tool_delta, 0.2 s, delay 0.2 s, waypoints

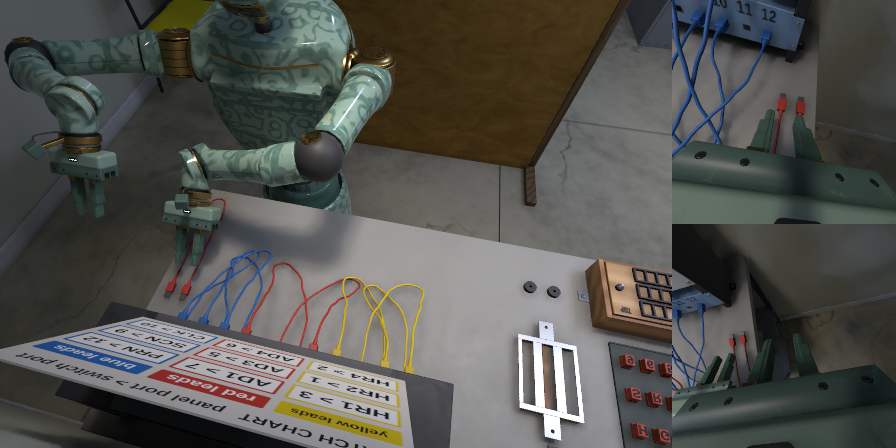R -508 624 474, -12 82 -56, -97 1 23, 27. L -342 747 429, -17 64 -75, -97 1 22, 27. Base. Camera 805, -1 82 57, 100 2 0

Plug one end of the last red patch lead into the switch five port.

R500499500 L498499503500501500500 B500500500
